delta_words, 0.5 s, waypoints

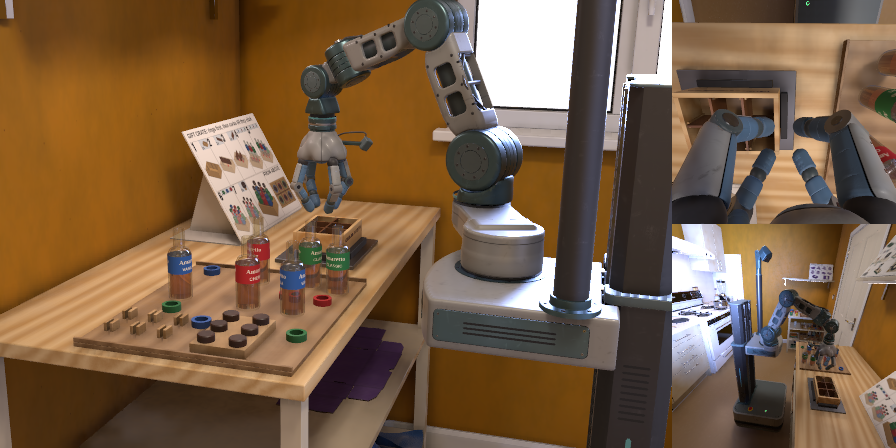R -25 391 1726, 1 100 1, -87 1 -49, 38, tips 0 -28 157, 28 0 157, 0 28 157, -28 0 157. Base. Camera 1331, 0 25 97, 100 -1 0

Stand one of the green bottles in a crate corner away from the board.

R left 18 up 47 near 172 tipnear 1 open 1t500500500i501500500m500500500r500500500 B500500500
